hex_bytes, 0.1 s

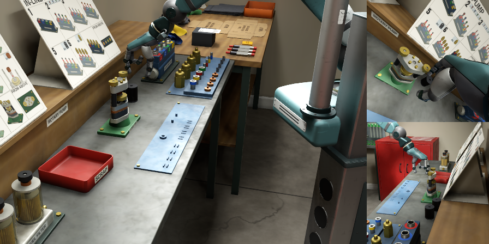R -130 490 1429, -1 100 0, -95 -1 33, 32, tips 15 16 124, 13 82 126, 6 43 74. Base. Camera 1472, 1 42 91, 100 -3 0

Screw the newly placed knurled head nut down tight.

87385680680B7FF7D7B04800800800800800800800800800800800800
